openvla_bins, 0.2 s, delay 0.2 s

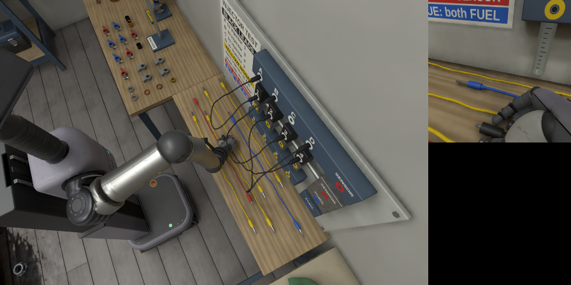R 44 -19 1098, -22 -31 93, 93 -36 10, 11, tips 12 23 105, 12 56 106, 5 36 62, -8 34 56. Base. Camera 1819, -8 -38 -92

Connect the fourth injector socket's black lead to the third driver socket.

128 128 128 128 128 128 29 128 128 128 128 127 127 128 128 128 128 128 128 128 128 128
